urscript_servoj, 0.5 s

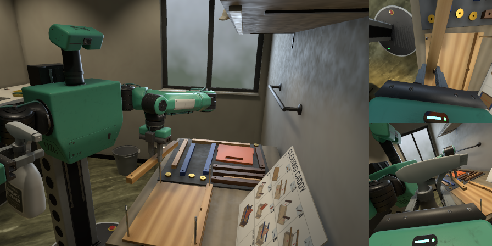R joints 73 106 -77 127 3 76 -86, 311 -321 313, -12 99 -1, 98 12 -17, 51. L joints 90 28 -80 122 -85 99 13, 424 51 170, -1 0 -100, 99 14 -1, 23. Torso joints 562. Base. Camera 967 -592 581, -51 80 -31, 84 54 0
servoj([1.2731, 1.8566, -1.3511, 2.2163, 0.0442, 1.3232, -1.5095]) # right
rq_move(137) # right
servoj([1.5626, 0.4820, -1.3950, 2.1298, -1.4770, 1.7212, 0.2274]) # left
rq_move(201) # left
set_torso([0.562])
set_base([0.000, 0.000, 0.0000])

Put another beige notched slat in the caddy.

servoj([1.2703, 1.8562, -1.3539, 2.2187, 0.0406, 1.3197, -1.5115]) # right
rq_move(148) # right
servoj([1.5727, 0.2776, -1.4415, 1.9740, -1.5092, 1.6835, 0.4594]) # left
rq_move(255) # left
set_torso([0.565])
set_base([0.000, 0.000, 0.0001])
